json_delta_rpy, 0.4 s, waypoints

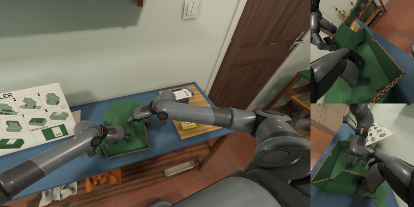R 504 -91 880, 7 12 -99, 43 89 14, 31, tips 17 13 109, 27 78 109, 6 44 75, -13 41 67. L 499 23 800, 19 -4 -98, 5 100 -3, 45, tips 16 -18 123, 27 -84 125, 6 -75 124, -13 -41 61. Base. Camera 121 -29 1448, 64 -25 -73, -37 -93 0

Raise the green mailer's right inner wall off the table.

{"right": {"position": {"x": -3.2, "y": -40.6, "z": 42.6}, "rotation": {"roll": 1.4, "pitch": -0.9, "yaw": -0.1}, "grip": 0.29, "thumb": {"thumb_x": 1.0, "thumb_y": 2.2, "thumb_z": -1.3}, "index": {"index_x": 0.0, "index_y": -0.8, "index_z": 0.1}, "middle": {"middle_x": 0.0, "middle_y": 0.6, "middle_z": -0.2}, "ring": {"ring_x": 0.0, "ring_y": -1.0, "ring_z": -1.1}}, "left": {"position": {"x": -0.6, "y": 2.6, "z": -13.2}, "rotation": {"roll": 0.3, "pitch": 0.4, "yaw": -0.1}, "grip": 0.48, "thumb": {"thumb_x": 1.0, "thumb_y": 0.0, "thumb_z": 0.0}, "index": {"index_x": 0.0, "index_y": 0.7, "index_z": 0.0}, "middle": {"middle_x": 0.0, "middle_y": -1.3, "middle_z": 0.0}, "ring": {"ring_x": 0.0, "ring_y": 0.8, "ring_z": 0.4}}, "base": {"forward": 0.1, "left": 0.0, "turn_left": 0.0}}
